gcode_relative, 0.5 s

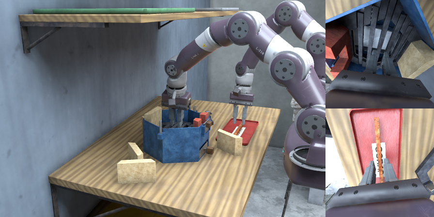R 364 -244 52, 2 14 -99, 99 13 4, 26. L 532 38 113, 10 -23 -97, 99 7 8, 19. Base. Camera 77 1086 513, 42 -86 -29, -90 -44 -1

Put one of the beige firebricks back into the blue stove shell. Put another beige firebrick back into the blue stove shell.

T1 G91 G1 X-11.6 Y50.9 Z25.1 A-11.8 B-4.9 C16.1 S25.5
T2 G91 G1 X18.9 Y49.5 Z44.8 A-7.7 B-2.3 C12.5 S18.6
